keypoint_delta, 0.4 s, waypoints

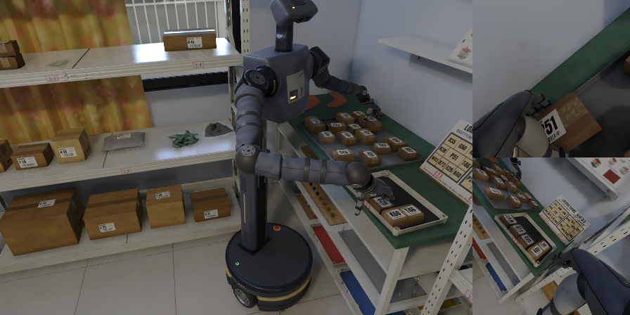R 420 694 815, 11 99 8, 82 -14 55, 96, tips 15 -12 123, 21 106 124, 4 106 125, -13 107 122, -28 104 102. L 832 870 1826, 0 100 0, -98 0 -18, 69, tips 16 -1 125, 21 -85 126, 4 -85 125, -13 -84 122, -27 -86 109. Base. Camera 940, -2 52 85, 100 4 0

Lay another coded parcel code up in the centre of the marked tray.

R499500500t500500500i500500500r500500500l500500500 L488445445515500503486500499t500487501i500507500m500503499r500503500l500501500
